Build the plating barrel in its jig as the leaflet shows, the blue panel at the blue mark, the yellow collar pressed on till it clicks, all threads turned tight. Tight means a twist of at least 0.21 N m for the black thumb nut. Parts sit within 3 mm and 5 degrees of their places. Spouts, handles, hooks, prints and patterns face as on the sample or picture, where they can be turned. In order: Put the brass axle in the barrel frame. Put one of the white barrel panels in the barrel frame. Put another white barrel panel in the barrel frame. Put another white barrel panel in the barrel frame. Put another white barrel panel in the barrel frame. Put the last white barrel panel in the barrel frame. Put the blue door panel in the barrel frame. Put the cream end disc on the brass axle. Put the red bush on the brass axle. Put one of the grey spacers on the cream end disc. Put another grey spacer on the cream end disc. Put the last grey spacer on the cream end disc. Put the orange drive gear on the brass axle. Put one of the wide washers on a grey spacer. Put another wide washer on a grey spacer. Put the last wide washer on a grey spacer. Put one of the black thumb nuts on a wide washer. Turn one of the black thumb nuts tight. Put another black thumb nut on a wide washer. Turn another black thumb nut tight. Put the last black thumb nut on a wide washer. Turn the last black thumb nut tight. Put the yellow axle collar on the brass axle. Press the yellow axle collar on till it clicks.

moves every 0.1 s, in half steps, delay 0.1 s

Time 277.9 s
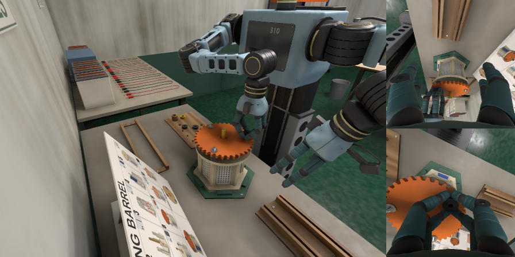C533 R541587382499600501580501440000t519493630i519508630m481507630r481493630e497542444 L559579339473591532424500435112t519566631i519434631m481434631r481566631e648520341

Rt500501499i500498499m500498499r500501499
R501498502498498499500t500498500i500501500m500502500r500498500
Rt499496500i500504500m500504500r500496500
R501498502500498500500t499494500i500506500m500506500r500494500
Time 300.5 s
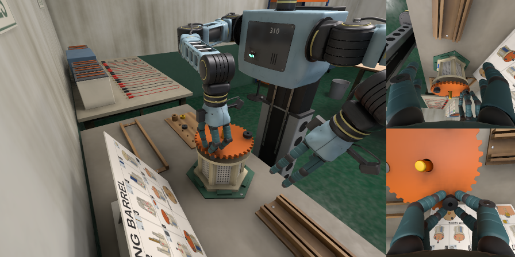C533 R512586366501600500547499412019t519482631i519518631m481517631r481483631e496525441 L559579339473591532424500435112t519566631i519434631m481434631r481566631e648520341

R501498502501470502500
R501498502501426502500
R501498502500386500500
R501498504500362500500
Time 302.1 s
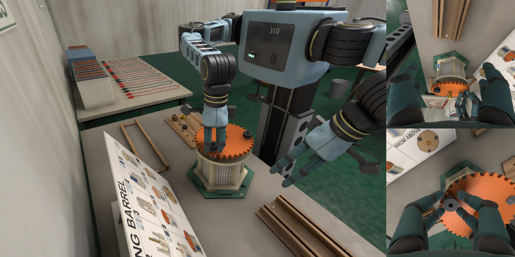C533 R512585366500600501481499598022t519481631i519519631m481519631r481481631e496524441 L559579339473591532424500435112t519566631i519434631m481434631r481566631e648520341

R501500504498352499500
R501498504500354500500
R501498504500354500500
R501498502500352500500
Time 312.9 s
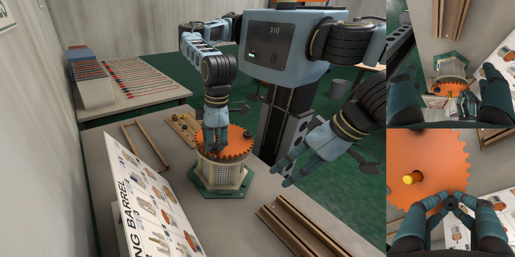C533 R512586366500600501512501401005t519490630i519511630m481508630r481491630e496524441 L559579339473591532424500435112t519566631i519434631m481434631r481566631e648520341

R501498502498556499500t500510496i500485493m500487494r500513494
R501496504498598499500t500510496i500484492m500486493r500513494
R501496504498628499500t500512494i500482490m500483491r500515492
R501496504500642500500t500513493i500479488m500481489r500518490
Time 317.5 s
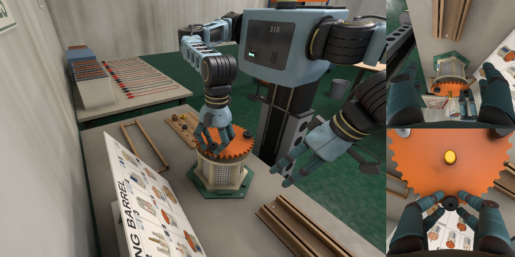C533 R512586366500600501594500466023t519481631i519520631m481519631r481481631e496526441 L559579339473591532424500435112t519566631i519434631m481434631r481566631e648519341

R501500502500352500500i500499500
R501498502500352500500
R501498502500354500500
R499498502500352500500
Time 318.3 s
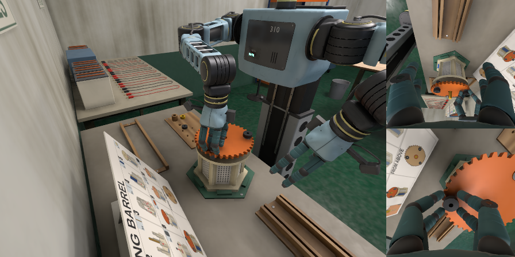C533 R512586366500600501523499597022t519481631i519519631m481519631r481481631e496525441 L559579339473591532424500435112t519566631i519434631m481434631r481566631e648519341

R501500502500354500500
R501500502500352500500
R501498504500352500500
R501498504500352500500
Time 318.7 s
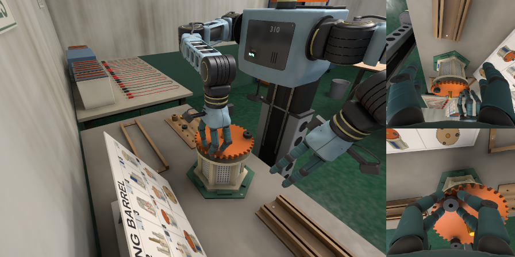C533 R512586366500600501442499582022t519481631i519519631m481519631r481481631e496525441 L559579339473591532424500435112t519566631i519434631m481434631r481566631e648519341

R501498504500352500500
R501498502500352500500
R501498502500354500500
R499498502500354500500
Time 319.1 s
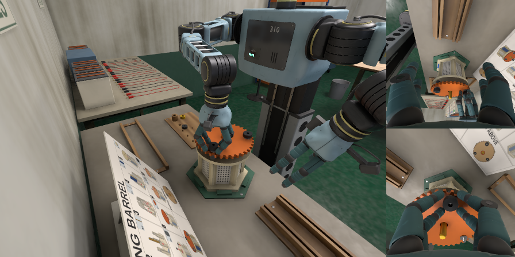C533 R512586366500600501401500511022t519481631i519519631m481519631r481481631e496524441 L559579339473591532424500435112t519566631i519434631m481434631r481566631e648519341

R499500502500354500500
R499500504500352500500
R501498504500352500500
R501498504501352498500
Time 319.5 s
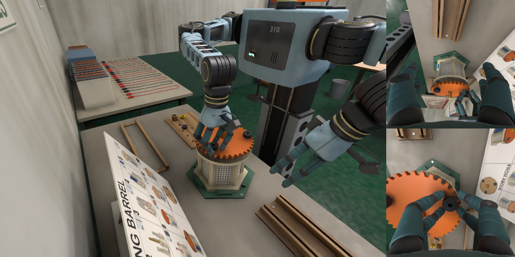C533 R512586366500600501425500433022t519481631i519519631m481519631r481481631e496524441 L559579339473591532424500435112t519566631i519434631m481434631r481566631e648519341

R501498502501352498500
R501498502500354500500
R501498502500378500500
R501498502500424500500
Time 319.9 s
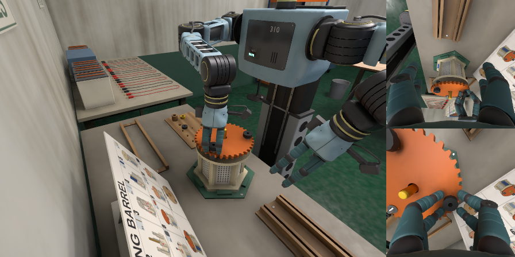C533 R512586366500600500498500400022t519481631i519519631m481519631r481481631e496524441 L559579339473591532424500435112t519566631i519434631m481434631r481566631e648519341

R501500502500464500500
hold
hold
R499498504
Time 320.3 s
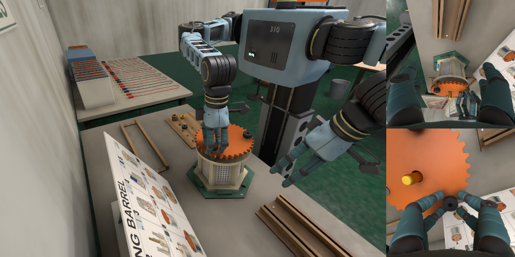C533 R512586366500600501514500401022t519481631i519519631m481519631r481481631e496524441 L559579339473591532424500435112t519566631i519434631m481434631r481566631e648519341

Rt500505500i500494500m500496500r500505500
R499498504500502500500
Rt500506500m500496500
R501498502500502500500t500506500i500494500m500496500r500505500
R501498502500502500500m500496500r500505500
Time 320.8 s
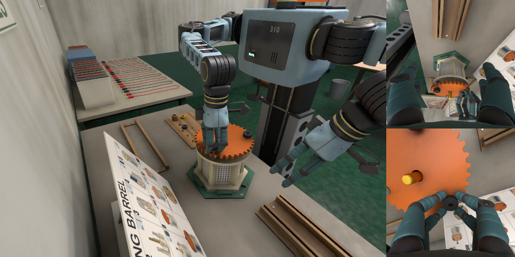C533 R512586366500600501513501401010t519488631i519513631m481515631r481486631e496524441 L559579339473591532424500435112t519566631i519434631m481434631r481566631e648519341

Rt500501500m500496500
R501498502500504500500t500502499m500498500r500501500
R501500502500508500500t500509496i500489495m500491496r500509496
R501500502500520500500t500511495i500486493m500489495r500512494
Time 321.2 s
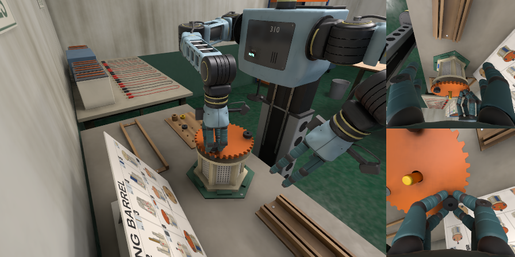C533 R512586366500600501511501401007t519488632i519511632m481512631r481489631e496524441 L559579339473591532424500435112t519566631i519434631m481434631r481566631e648519341

R501500502500556500500i500488494r500511495
R499498502500598500500i500488495m500491496e502508499
R499498504499628502500t499508497i500487494m500489495r500511495
R499496504498642501500t499508496i500487493m500490495r500511494
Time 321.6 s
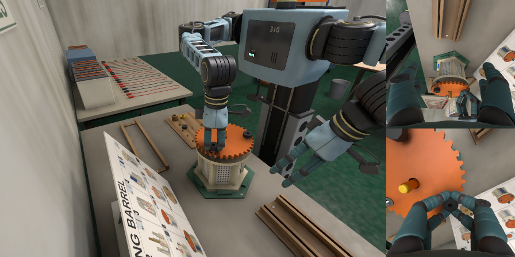C533 R512587366501600501476501403000t519493629i519507630m481507629r481493629e497525441 L559579339473591532424500435112t519566631i519434631m481434631r481566631e648520341

R501496504498646501500i500486493m500489495r500512494
R501496502498646499500t500509496i500485493r500513494
R501496502500646500500i500486493r500512494
R501496502500646500500t500508497i500487494m500490496r500511495
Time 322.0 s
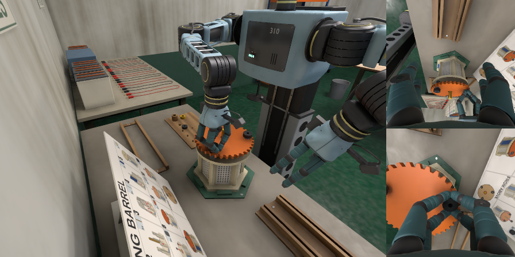C533 R512587366500600501408501461000t519494629i519506630m481506629r481494629e496525441 L559579339473591532424500435112t519566631i519434631m481434631r481566631e648520341

R501496502500648500500t499507497i500488494m500491496r500510495
R501496502499648502500t499506498i500489495m500493497r500509496
R499498502499648502500t499505498i500491496m500494497r500507497
R499498502499646502500t500504499i500492497m500496498r500506498
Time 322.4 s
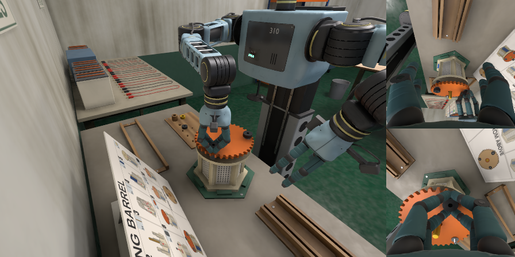C533 R512587366500600501406500533000t519494630i519506630m481507629r481493629e496525441 L559579339473591532424500435112t519566631i519434631m481434631r481566631e648520341

R499498502498646499500t500503499i500494497m500497499r500504498
R499498502498646499500t500502499i500495498m500498499r500503499
R499498502500648500500t499501500i500497499m500499500r500501500
R499498502500648500500t499500500i500498499m500501500r500500501
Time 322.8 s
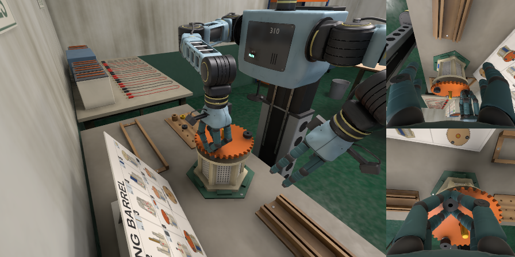C533 R512587366501600500471500596000t519493630i519507630m481508629r481493630e496525441 L559579339473591532424500435112t519566631i519434631m481434631r481566631e648520341

R499498502500648500500t499499500i500499499r500499500
R499498502499646502500m500501500r500499500
R499498502500646500500i500500499r500498500
R499498502500646500500i500499499r500499500
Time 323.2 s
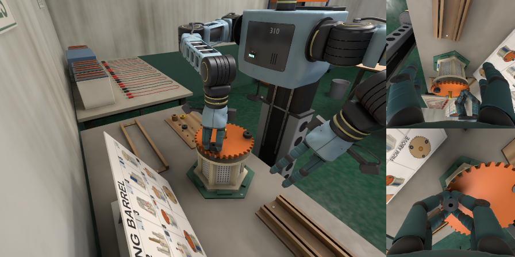C533 R512587366500600501543499590000t519493630i519508630m481509630r481493630e496525441 L559579339473591532424500435112t519566631i519434631m481434631r481566631e648520341

R499498502500648500500t500502499i500495498m500497499r500502499e505508497
R501498502500648500500t500504499i500492497m500494498r500505498
R501498502500648500500t500504498i500491496m500492497r500506497
R501498502500646500500
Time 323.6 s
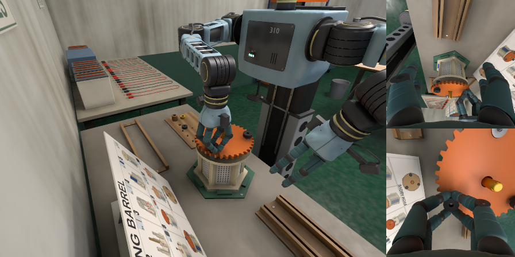C533 R512587366500600501596499528000t519494630i519507630m481509629r481494629e496526441 L559579339473591532424500435112t519566631i519434631m481434631r481566631e648520341

R501498502500646500500t500503499i500494497m500495498r500504498
R501498502500646500500t500502500i500495498m500496499r500503499
R499498502500648500500i500494498
R499498502500640500500i500495498
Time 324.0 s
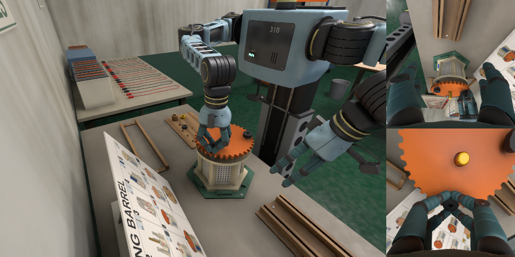C533 R512587366500600501585500448000t519493630i519507630m481508629r481494629e496526441 L559579339473591532424500435112t519566631i519434631m481434631r481566631e648520341

R499498502500600500500t499501499i500496498m500498499r500502499
R499498502500556500500i500498499m500499500r500501500
Rt499500500i500499499m500501500r500499500
hold
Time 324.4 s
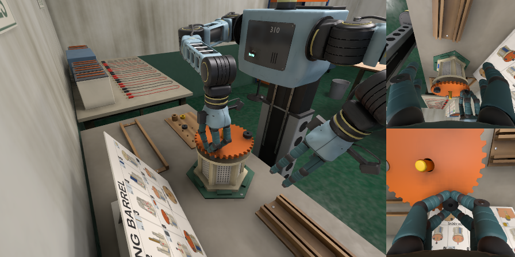C533 R512587366500600501546501411000t519493630i519507630m481508630r481493630e497526441 L559579339473591532424500435112t519566631i519434631m481434631r481566631e648520341

hold
Ri500499500
Rt500499500i500501500m500502500r500499500
Rt500495500i500505500m500505501r500495501
R499498502500498500500t500490500i500510500m500509501r500490501
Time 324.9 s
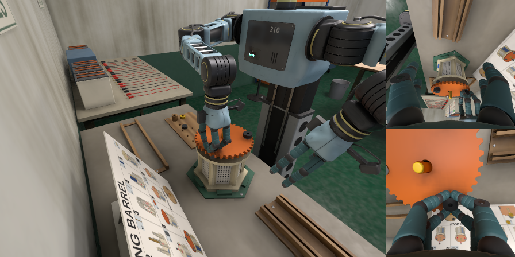C533 R512587366501600501544501410000t519491630i519508630m481510630r481492630e497526441 L559579339473591532424500435112t519566631i519434631m481434631r481566631e648520341

R499498504500496500500t500490501i500511501m500509501r500489501
Rt499491501i500510501m500507501r500491501
R501500504500494500500t500496500i500505500r500496500
R501500502500468500500t500499500i500502500
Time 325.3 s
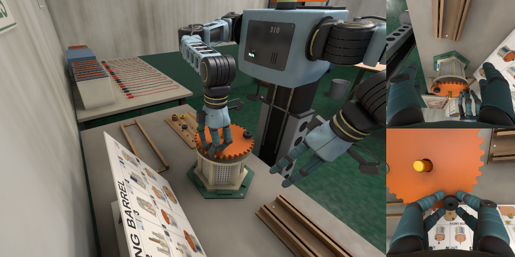C533 R512586366501600501546501411022t519480631i519519631m481518631r481481631e496526441 L559579339473591532424500435112t519566631i519434631m481434631r481566631e648520341

R501500502500424500500
R501498502500384500500
R501498504498362499500
R501498504498356499500
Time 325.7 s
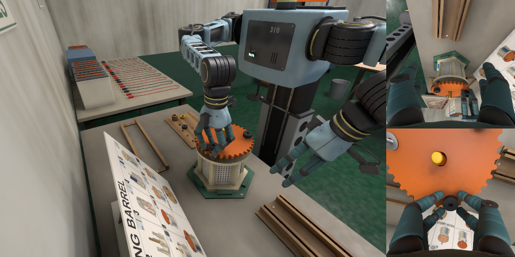C533 R512587366500600501585500447022t519481631i519519631m481519631r481481631e496526441 L559579339473591532424500435112t519566631i519434631m481434631r481566631e648520341

R501498504500354500500
R501498502500352500500
R501498502500352500500
R501500502500352500500
